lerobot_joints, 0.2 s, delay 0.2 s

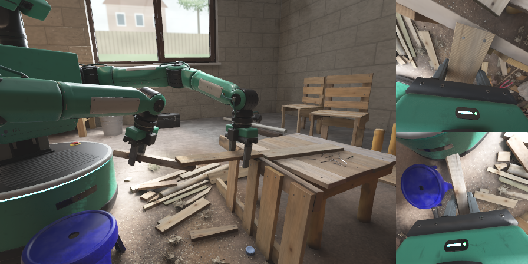R joints 84 0 -94 84 -77 93 78, 455 113 305, -33 -11 -94, -12 99 -7, 27. L joints 93 30 -113 56 -71 75 -99, 751 301 282, -6 -6 -100, 86 -52 -2, 61. Torso joints 23. Camera 955 -323 540, -49 84 -23, 87 49 -4
{"right_j1.pos": 83.6, "right_j2.pos": 0.0, "right_j3.pos": -94.4, "right_j4.pos": 84.0, "right_j5.pos": -77.3, "right_j6.pos": 93.1, "right_j7.pos": 77.7, "right_grip.pos": 25, "left_j1.pos": 92.6, "left_j2.pos": 30.1, "left_j3.pos": -112.6, "left_j4.pos": 55.8, "left_j5.pos": -71.4, "left_j6.pos": 75.5, "left_j7.pos": -99.0, "left_grip.pos": 56, "t1.pos": 22.8}

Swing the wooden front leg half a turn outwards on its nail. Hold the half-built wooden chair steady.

{"right_j1.pos": 82.5, "right_j2.pos": -5.7, "right_j3.pos": -93.6, "right_j4.pos": 76.8, "right_j5.pos": -78.2, "right_j6.pos": 88.7, "right_j7.pos": 95.1, "right_grip.pos": 0, "left_j1.pos": 92.9, "left_j2.pos": 30.2, "left_j3.pos": -112.7, "left_j4.pos": 56.4, "left_j5.pos": -71.2, "left_j6.pos": 75.3, "left_j7.pos": -96.6, "left_grip.pos": 45, "t1.pos": 22.4}
